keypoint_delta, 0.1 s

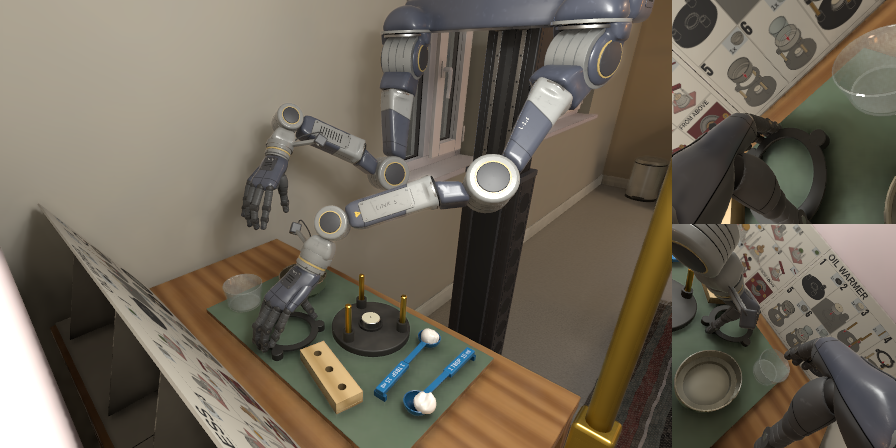R -154 359 857, -2 100 -5, -36 -5 -93, 96, tips 15 -12 123, 21 106 124, 4 106 125, -13 107 122, -28 104 102. L -113 521 649, 0 100 0, 80 0 60, 96, tips 15 19 120, 21 -111 122, 4 -111 124, -13 -109 120, -28 -102 104. Base. Camera 1364, -1 41 91, 100 2 0

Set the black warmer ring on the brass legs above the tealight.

R499500500 L500496500500500499500500499t500475506i500513504m500506501r500503501l500500500 B500500500
